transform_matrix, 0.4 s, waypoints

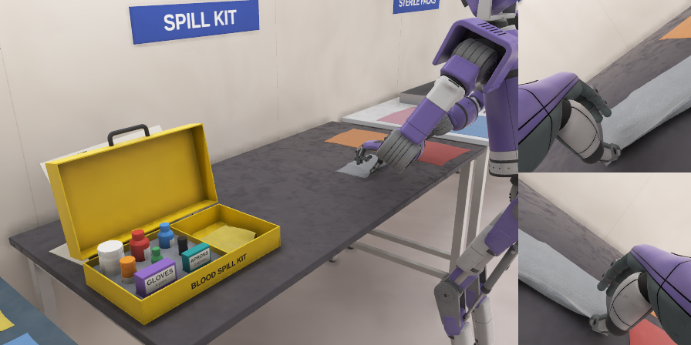R 420 -118 39, 40 0 -91, 91 0 40, 35, tips 15 22 124, 24 72 125, 6 72 125, -10 40 66. L 422 78 40, 40 -1 -91, -91 3 -40, 41, tips 15 -19 125, 24 -75 126, 7 -75 126, -10 -40 66. Base. Camera -435 1577 649, 64 -69 -35, -74 -67 -4
right matrix: -0.003 0.915 0.404 0.420 1.000 0.004 -0.001 -0.118 -0.002 0.404 -0.915 0.039; gripper: 0.035; thumb: 0.015 0.022 0.124; index: 0.024 0.072 0.125; middle: 0.006 0.072 0.125; ring: -0.010 0.040 0.066
left matrix: -0.031 -0.914 0.404 0.422 -1.000 0.029 -0.011 0.078 -0.002 -0.405 -0.914 0.040; gripper: 0.041; thumb: 0.015 -0.019 0.125; index: 0.024 -0.075 0.126; middle: 0.007 -0.075 0.126; ring: -0.010 -0.040 0.066
base: 0.000 0.000 0.000

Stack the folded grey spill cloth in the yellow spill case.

right matrix: -0.114 0.950 0.291 0.428 0.993 0.112 0.023 -0.127 -0.010 0.292 -0.956 0.076; thumb: 0.015 0.021 0.124; index: 0.023 0.072 0.125
left matrix: -0.182 -0.935 0.305 0.429 -0.983 0.175 -0.050 0.074 -0.007 -0.309 -0.951 0.071; gripper: 0.044; thumb: 0.015 -0.017 0.125; index: 0.023 -0.076 0.126; middle: 0.007 -0.076 0.125; ring: -0.010 -0.041 0.066
